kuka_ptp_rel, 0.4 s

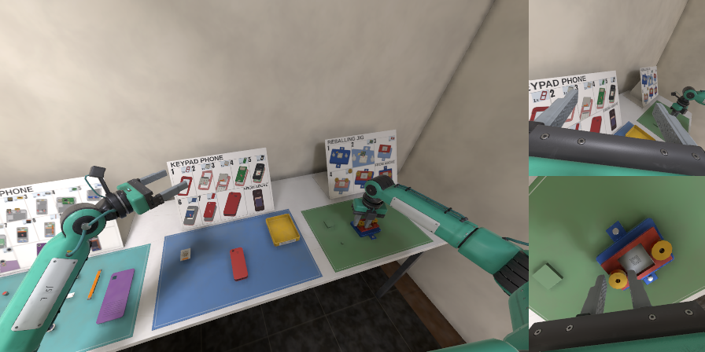R joints 40 58 -48 85 66 -85 -142, 580 -484 868, 0 -1 -100, -32 -95 1, 31. L joints 17 38 -9 121 -105 41 -13, 603 195 1167, 68 -73 -7, -72 -68 14, 110. Torso joints 723. Base. Camera 140 -13 1526, 77 -11 -63, -14 -99 0

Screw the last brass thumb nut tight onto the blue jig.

R: PTP_REL {A1 -0.14, A2 -0.24, A3 0.34, A4 -0.08, A5 -0.14, A6 -0.36, A7 2.88}
R: GRIP(21.3)
